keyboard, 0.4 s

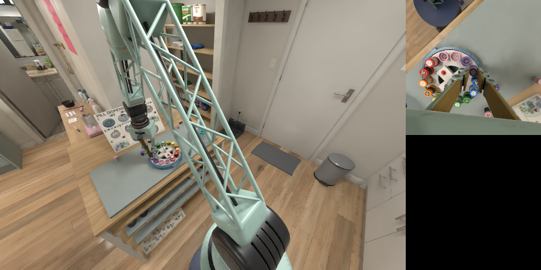R -332 654 600, 0 100 0, -100 0 1, 25. Base. Camera 746, 0 64 77, 100 0 0

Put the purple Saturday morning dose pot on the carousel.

> z13
